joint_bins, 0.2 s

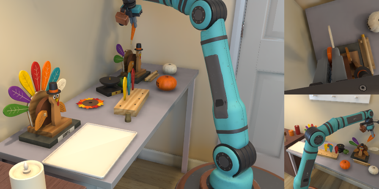R joints 32 16 71 -23 81 -116, 689 -503 287, -5 -43 -90, -100 9 1, 4. Base. Camera 109 1137 556, 28 -88 -37, -95 -31 2

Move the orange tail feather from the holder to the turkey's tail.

128 128 132 128 124 130 0 128 128 128
